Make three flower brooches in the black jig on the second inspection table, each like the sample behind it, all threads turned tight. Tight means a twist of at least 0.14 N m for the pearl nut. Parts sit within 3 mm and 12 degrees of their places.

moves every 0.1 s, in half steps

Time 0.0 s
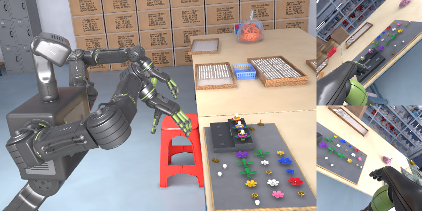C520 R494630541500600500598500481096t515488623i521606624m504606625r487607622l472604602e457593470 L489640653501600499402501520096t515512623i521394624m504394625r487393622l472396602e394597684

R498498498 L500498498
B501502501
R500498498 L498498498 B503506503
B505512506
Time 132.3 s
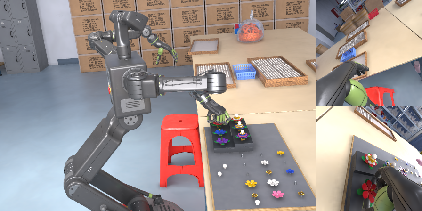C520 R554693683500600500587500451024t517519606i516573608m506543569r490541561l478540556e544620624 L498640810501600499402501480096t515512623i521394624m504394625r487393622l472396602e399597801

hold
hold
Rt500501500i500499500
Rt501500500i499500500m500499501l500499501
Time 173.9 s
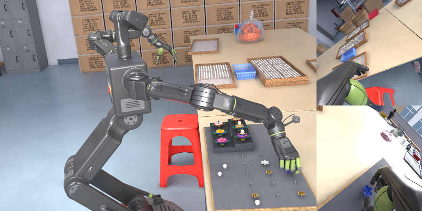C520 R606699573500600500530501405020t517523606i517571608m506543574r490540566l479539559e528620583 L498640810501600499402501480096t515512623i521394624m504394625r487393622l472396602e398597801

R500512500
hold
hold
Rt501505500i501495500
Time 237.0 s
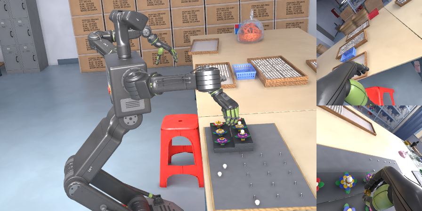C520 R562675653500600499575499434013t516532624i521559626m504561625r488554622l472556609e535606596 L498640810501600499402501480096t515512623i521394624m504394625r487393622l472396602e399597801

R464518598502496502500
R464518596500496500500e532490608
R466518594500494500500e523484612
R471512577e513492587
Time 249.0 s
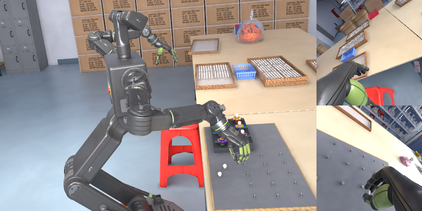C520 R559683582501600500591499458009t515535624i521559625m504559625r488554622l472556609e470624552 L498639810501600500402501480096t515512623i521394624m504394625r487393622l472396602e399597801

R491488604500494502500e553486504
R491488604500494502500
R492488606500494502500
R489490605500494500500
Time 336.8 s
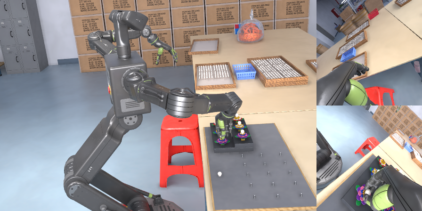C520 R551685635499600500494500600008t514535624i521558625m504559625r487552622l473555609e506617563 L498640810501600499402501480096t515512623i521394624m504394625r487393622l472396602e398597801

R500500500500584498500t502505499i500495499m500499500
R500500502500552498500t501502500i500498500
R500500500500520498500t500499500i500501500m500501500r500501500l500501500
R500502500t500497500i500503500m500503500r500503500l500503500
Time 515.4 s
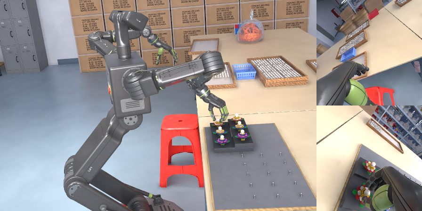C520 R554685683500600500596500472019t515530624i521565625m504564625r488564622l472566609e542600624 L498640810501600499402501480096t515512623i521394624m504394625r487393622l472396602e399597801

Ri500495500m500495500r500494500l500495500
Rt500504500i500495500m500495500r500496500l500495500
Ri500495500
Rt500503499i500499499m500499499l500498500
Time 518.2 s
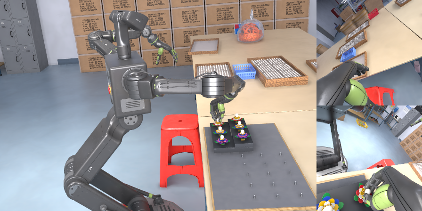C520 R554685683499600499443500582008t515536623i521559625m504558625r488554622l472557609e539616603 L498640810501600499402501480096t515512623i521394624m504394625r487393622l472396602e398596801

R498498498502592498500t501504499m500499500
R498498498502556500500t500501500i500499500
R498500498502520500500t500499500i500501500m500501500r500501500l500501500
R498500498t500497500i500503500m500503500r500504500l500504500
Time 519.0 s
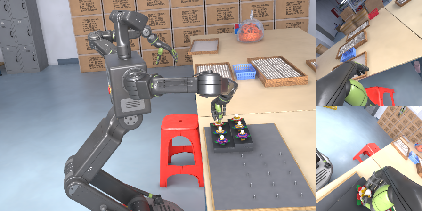C520 R553685683499600500474500597023t515529624i521567625m504566625r488566622l473567609e535612595 L498640810501600499402501480096t515512623i521394624m504394625r487393622l472396602e398596801

R500498498500492498500t500498500
R502500498500456498500
R502500498500416500500
R500500498500396502500
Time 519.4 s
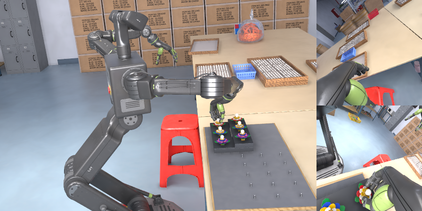C520 R554685683500600500437500577024t515527624i521567625m504567625r488567622l472569609e538616600 L498640810501600499402501480096t515512623i521394624m504394625r487393622l472396602e398596801

R500498498500392502500
R502498500500390500500
R500498500500390500500
R500498498498388500500e515496599
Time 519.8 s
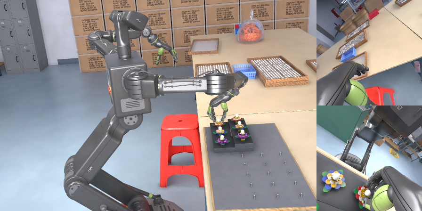C520 R554685683499600501400499505024t515527624i521567625m504567625r488567622l472569609e544619619 L498640810501600499402501480096t515512623i521394624m504394625r487393622l472396602e398596801

R500498498498388500500
R502498500500390498500
R502498498500390498500
R500498498498390498500
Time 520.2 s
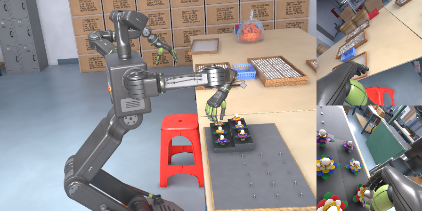C520 R554685683499600501429500430024t515527624i521567625m504567625r488567622l472569609e545617635 L498640810501600499402501480096t515512623i521394624m504394625r487393622l472396602e399596801

R500498500498390498500e496470539
R500498500500390498500
R500496500500390500500
R500498500500390500500
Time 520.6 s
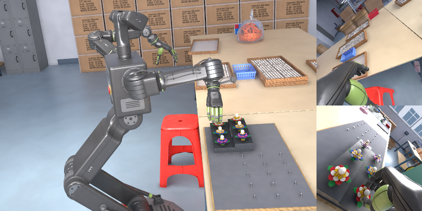C520 R554685683499600500505500400024t515527624i521567625m504567625r488567622l472569609e544611640 L498640810501600499402501480096t515512623i521394624m504394625r487393622l472396602e399596801

R500498498500392500500
R498498498500390500500
R496498501500392500500
R498498500500392500500
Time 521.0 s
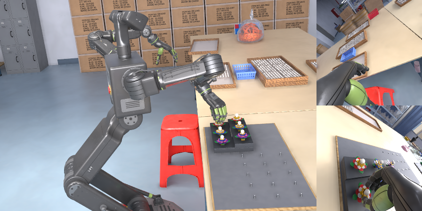C520 R554685684500600500577500436024t515527624i521567625m504567625r488567622l472569609e543604633 L498640810501600499402501480096t515512623i521394624m504394625r487393622l472396602e399596801

R498498498500396500500
R496498499500432500500
R498498498502476500500
hold
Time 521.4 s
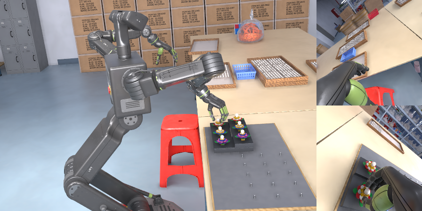C520 R554685683500600500596500473024t515527624i521567625m504567625r488567622l472569609e542601624 L498640810501600499402501480096t515512623i521394624m504394625r487393622l472396602e399596801

hold
hold
hold
R501498496
R504498497t500504500i500495500m500496500r500494500l500495500
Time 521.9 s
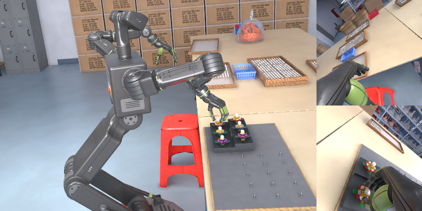C520 R554685683500600500596500473024t515527624i521567625m504567625r488567622l472569609e542601623 L498640810501600499402501480096t515512623i521394624m504394625r487393622l472396602e399596801

Rt500508500i500491500
Rt500503500i500496500m500496500r500494500l500495500
Rt500502500i500496500m500496500r500496500l500495500
Rt500502500i500498500m500496500
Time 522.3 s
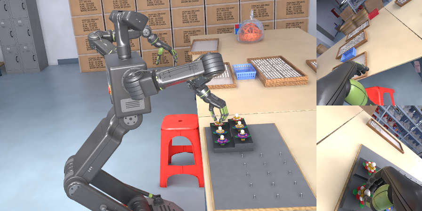C520 R554685684500600500596500472014t515532624i521560625m504562625r488560622l472563609e542601623 L498640810501600499402501480096t515512623i521394624m504394625r487393622l472396602e399596801

Rm500496500
Rt500503500
Rt500502500m500501500r500496500l500496500
R500500498500508500500t500502499i500498499m500501500
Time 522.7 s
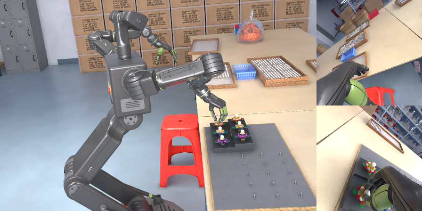C520 R554685684500600500596500472011t515533624i521559625m504559625r488558622l472559609e542601623 L498640810501600499402501480096t515512623i521394624m504394625r487393622l472396602e399596801

R502500498500542500500t500503499i500496499m500499500r500495500l500495500e504504538
R502500498500580500500
R500500498500596500500
R500500498500598500500t501503500
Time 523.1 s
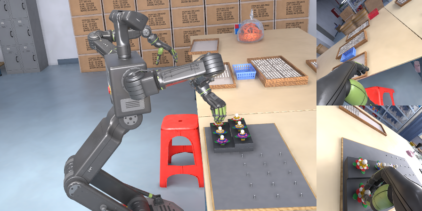C520 R554685683500600501571500429009t514533624i521557625m504558625r488553622l472555609e543604633 L498640810501600499402501480096t515512623i521394624m504394625r487393622l472396602e398596801

R501500496500600500500t502505499
R501500496500600500500t502506499
R499500496500600500500t502507498i499497499m500498499r500499500
R499500496500598500500i499496499e499508520
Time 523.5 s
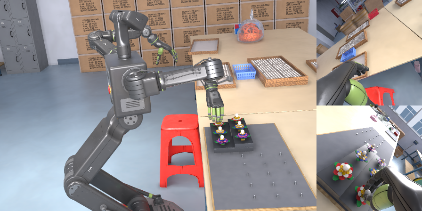C520 R554685683500600500502500400008t514535624i521557625m504558625r488553622l472554609e544611639 L498640810501600499402501480096t515512623i521394624m504394625r487393622l472396602e398596801

R499500496500598500500e498498514 Le500506502
R499498496500600500500
R499500496500600500500
R499500494500598500500
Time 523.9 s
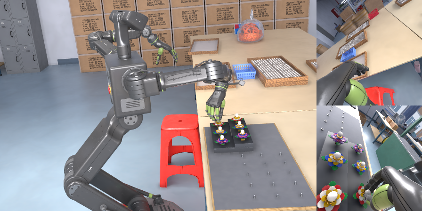C520 R555685683500600500433500426008t515535624i521557625m504558625r488552622l472554609e544613639 L498640810501600499402501480096t515512623i521394624m504394625r487393622l472396602e399597801

R497500494502598500500
R497500496502598500500
R497500496500598500500
R497500496500600500500
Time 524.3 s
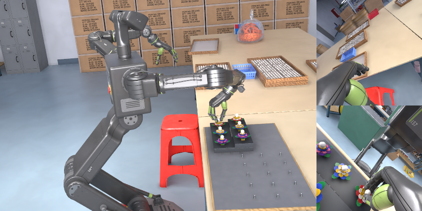C520 R554685683499600500400499492008t515535624i521557625m503558625r488552622l472554609e544616627 L498640810501600499402501480096t515512623i521394624m504394625r487393622l472396602e399597801

R497500496500600498500
R497500496502598498500
R498500498502600498500
R498500498502600498500
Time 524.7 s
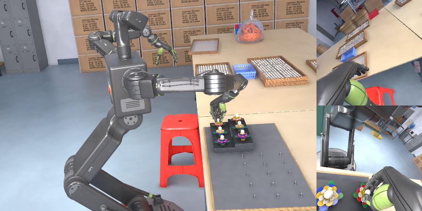C520 R554685683500600499422500563008t515535624i521557625m503558625r488552622l472554609e541616608 L498640810501600499402501480096t515512623i521394624m504394625r487393622l472396602e399597801

R498500498502600498500
R498500498502592500500t502505499i500497499
R498500498502556500500t501502500i500499500m500499500
R500500498502520498500t500499500i500501500m500501500r500501500l500501500
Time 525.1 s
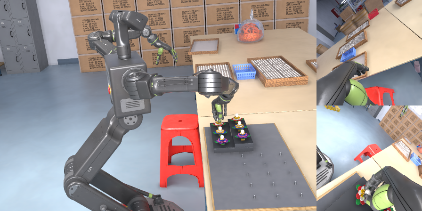C520 R554685683499600500473500596008t515535624i521558625m503558625r488552622l472554609e536610596 L498640810501600499402501480096t515512623i521394624m504394625r487393622l472396602e399597801

R500500498t500497500i500503500m500503500r500504500l500504500
Rt500495500i500505500m500505500r500506500l500506500
Rt500493500i500509500m500508500r500515500l500512500
Rt500495500i500507500m500506500r500512500
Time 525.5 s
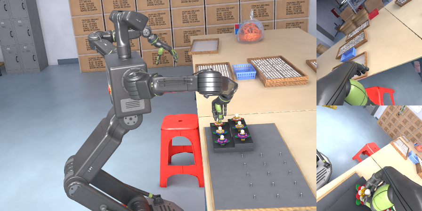C520 R554685683500600500475500597018t514530624i521563626m503563625r488559622l472561609e535610595 L498640810501600499402501480096t515512623i521394624m504394625r487393622l472396602e399597801

Ri500504500l500508500
R500498498500492500500
R499500496500454500500i500499500
R501500496500412500500
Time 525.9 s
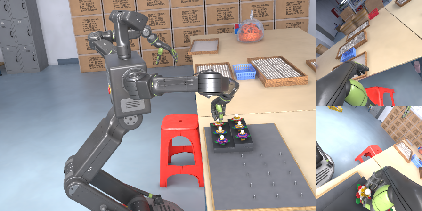C520 R554685683500600500461500592025t515527624i521567626m503567625r488567622l472569609e537612597 L498640810501600499402501480096t515512623i521394624m504394625r487393622l472396602e399597801

R502500498500392500500
R500498500500390500500
R500498500498390500500e528504603
R500498500498390500500
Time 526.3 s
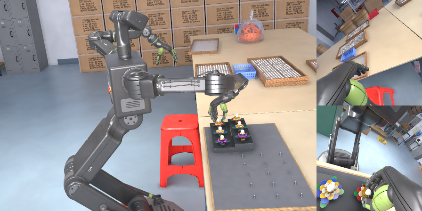C520 R554685682500600500406500535025t515527624i521566625m503567625r488567622l472569609e543617615 L498640810501600499402501480096t515512623i521394624m504394625r487393622l472396602e399597801

R500496500500388500500
R500498498498388500500
R502498498498390500500
R502498500498390500500
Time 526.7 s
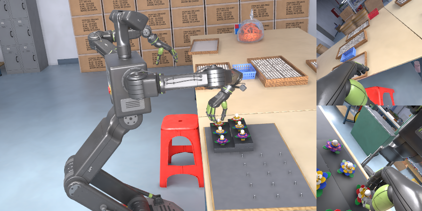C520 R554685683499600501411500454025t515527624i521566625m503567625r488567622l472569609e545617633 L498640810501600499402501480096t515512623i521394624m504394625r487393622l472396602e399597801

R500498500500388498500
R500496500500388498500
R500496500500390498500e495464521
R500498500500390498500
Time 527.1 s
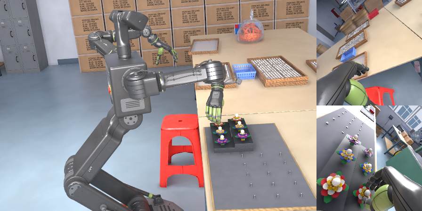C520 R555685683500600501476501403025t515527624i521566625m503567625r488567622l472569609e544612640 L498640810501600499402501480096t515512623i521394624m504394625r487393622l472396602e399597801

R498498500500392500500
R498498498500390500500
R498498498500392500500
R498498500500392500500
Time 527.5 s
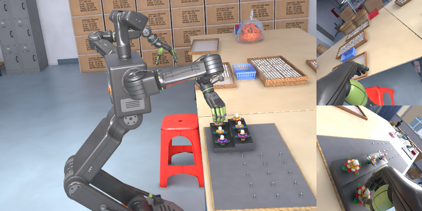C520 R554685683500600500556500417025t515527624i521566625m503567625r488567622l472569609e543604636 L498640810501600499402501480096t515512623i521394624m504394625r487393622l472396602e399597801

R498498500500392500500
R498498498500398500500
R498498498500436500500
hold
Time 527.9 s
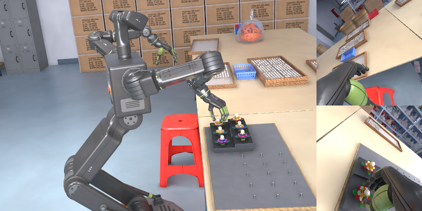C520 R554685683500600500596500471025t515527624i521566625m503567625r488567622l472569609e542599624 L498640810501600499402501480096t515512623i521394624m504394625r487393622l472396602e399597801

hold
hold
hold
hold
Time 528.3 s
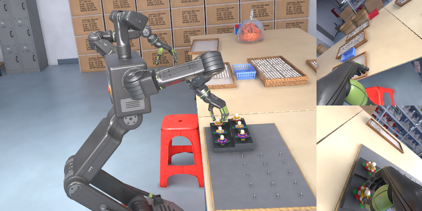C520 R554685684500600500596500472025t515527624i521566625m503567625r488567622l472569609e542599624 L498640810501600499402501480096t515512623i521394624m504394625r487393622l472396602e399597801

Rt500504500i500495500m501495500r500494500l501495500
hold
Rt500504500i500494500m500495500r500494500l500495500
Rt500504500i500495500m500495500r500495500l500495500
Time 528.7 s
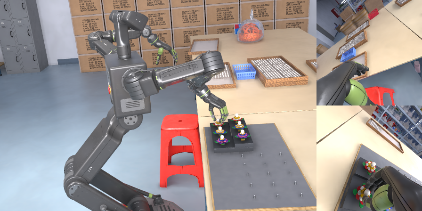C520 R554685683500600500596500472016t515530624i521561626m504562625r488562622l473564609e542600624 L498640810501600499402501480096t515512623i521394624m504394625r487393622l472396602e399597801

hold
Rt500503500
Rt500501500i500498499m500500499r500495499l500494500
Rt501503499i500497499r500495500
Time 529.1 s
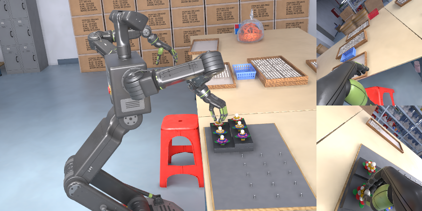C520 R554685683500600500596500472011t515533624i521558626m504558625r488557622l472559609e542600624 L498640810501600499402501480096t515512623i521394624m504394625r487393622l472396602e399597801

R500500498500524500500
R502500498500568500500t501504499i500496499m500499500r500497500l500498500e506512552
R502498498500600500500
R502498498500608500500l500499500
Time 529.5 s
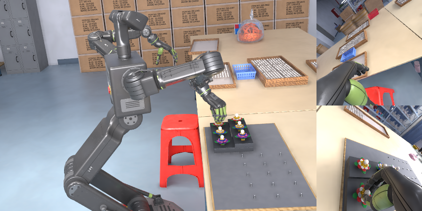C520 R554685683500600500574500433009t515533624i522557625m504558625r488552622l472555609e543602633 L498640810501600499402501480096t515512623i521394624m504394625r487393622l472396602e399597801

R501500496500608500500
R501500496500608500500t501504499m500499500
R499498496500610500500t501505499i499497499
R499498496498610500500t501506499m500498500
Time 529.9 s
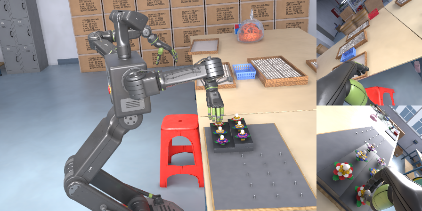C520 R554685683500600501500501400009t515534624i521557625m504558625r488552622l472554609e544610640 L498640810501600499402501480096t515512623i521394624m504394625r487393622l472396602e399597801

R499500496500608500500t501506498i499496499
R499500496500608498500t502506498l500499500e502522488
R499500494500610498500i500495499m500498499
R499500494500610500500
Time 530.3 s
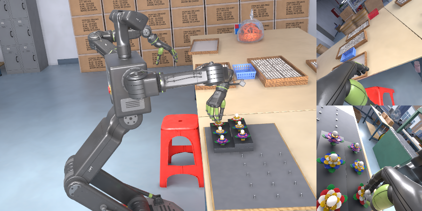C520 R554685683500600500426500432008t515534624i521557626m504558625r488552622l472554609e544616637 L498640810501600499402501480096t515512623i521394624m504394625r487393622l472396602e399597801

R497500496500610500500
R497500496502608498500
R497500496502608498500e495500416
R499500496502610500500
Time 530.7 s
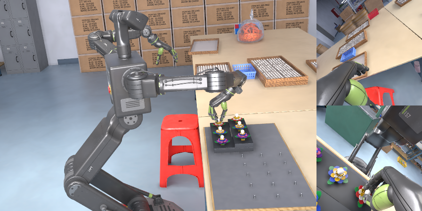C520 R554685683500600500400500509008t515534624i521556626m504557625r488552622l472553609e544618622 L498640810501600499402501480096t515512623i521394624m504394625r487393622l472396602e399596801

R499500496502608500500
R497500496500608498500
R498500498500610498500e468472410
R498500498502610498500
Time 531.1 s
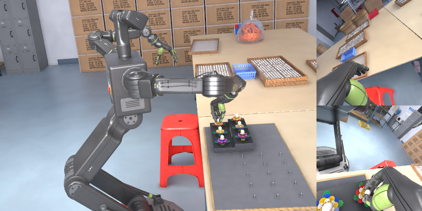C520 R554685683499600499440500580008t515534624i522556626m504558625r488552622l472553609e539615602 L498640810501600499402501480096t515512623i521394624m504394625r487393622l472396602e398597801

R497498496502584498500t501503499i500498499
R497500496502540498500t500499500i500499500m500499500
Rt500498500i500502500m500502500r500502500l500502500
Rt500496500i500504500m500505500r500505500l500505500
